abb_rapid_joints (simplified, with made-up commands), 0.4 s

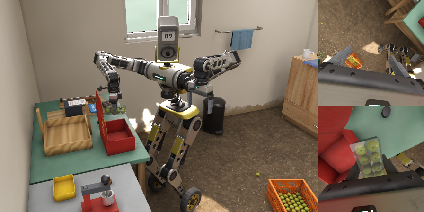R joints 111 27 -104 103 -73 82 -65, 410 -75 136, 0 -1 -100, -67 -74 1, 60. L joints 13 129 -7 92 129 -96 -2, 311 482 310, 0 0 -100, 0 -100 0, 110. Torso joints 354. Base. Camera 1307 1242 909, -62 -65 -43, -72 70 -1
T_ROB_R: MoveAbsJ [110.6,27.2,-103.9,103.4,-73.0,82.3,-65.1], v10, fine, tool0;
T_ROB_R: g_MoveTo 59.8;
T_ROB_L: MoveAbsJ [13.0,129.4,-6.6,92.2,128.7,-96.4,-2.4], v10, fine, tool0;
T_ROB_L: g_MoveTo 110.0;
Set_torso [353.6];
Set_base [0.0,0.0,0.0];

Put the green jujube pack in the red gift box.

T_ROB_R: MoveAbsJ [105.6,11.1,-102.0,78.6,-73.4,84.6,-88.2], v300, fine, tool0;
T_ROB_R: g_MoveTo 57.0;
T_ROB_L: MoveAbsJ [13.2,129.4,-6.6,92.3,128.7,-96.4,-2.4], v10, fine, tool0;
Set_base [0.0,0.1,0.0];
